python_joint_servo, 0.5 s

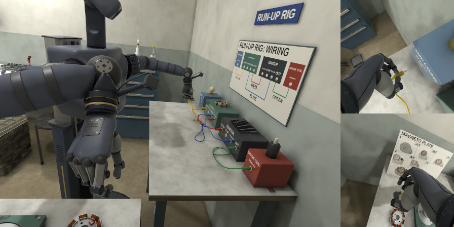R joints 94 87 -75 134 -117 113 -59, 401 -430 219, 25 5 -97, 18 -98 0, 11, tips 17 28 106, 17 66 107, 6 43 74, -10 40 66, -21 39 59. L joints 106 106 -112 90 -109 73 -73, 348 684 47, 39 -29 -87, 33 -84 43, 1, tips 18 -34 106, 19 -55 108, 6 -45 63, -10 -43 56, -22 -42 51. Torso joints 673. Base. Camera 561 -677 494, -24 89 -38, 95 30 11
right.servo_j([1.636, 1.516, -1.317, 2.347, -2.043, 1.966, -1.028])
right.gripper.move(0.011)
right.move_thumb(0.017, 0.028, 0.106)
right.move_index(0.017, 0.066, 0.107)
right.move_middle(0.006, 0.043, 0.074)
right.move_ring(-0.010, 0.040, 0.066)
right.move_little(-0.021, 0.039, 0.059)
left.servo_j([1.847, 1.853, -1.951, 1.574, -1.897, 1.280, -1.277])
left.gripper.move(0.001)
left.move_thumb(0.018, -0.034, 0.106)
left.move_index(0.019, -0.055, 0.108)
left.move_middle(0.006, -0.045, 0.063)
left.move_ring(-0.010, -0.043, 0.056)
left.move_little(-0.022, -0.042, 0.051)
torso.move(0.673)
base.move(0.000, 0.000, 0.000)

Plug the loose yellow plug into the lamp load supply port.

right.move_thumb(0.017, 0.029, 0.106)
right.move_middle(0.006, 0.044, 0.074)
right.move_ring(-0.010, 0.040, 0.065)
left.servo_j([1.841, 1.823, -1.971, 1.541, -1.887, 1.253, -1.273])
left.gripper.move(0.000)
left.move_thumb(0.019, -0.040, 0.103)
left.move_index(0.020, -0.050, 0.105)
left.move_middle(0.006, -0.044, 0.063)
left.move_ring(-0.011, -0.042, 0.056)
left.move_little(-0.021, -0.041, 0.051)
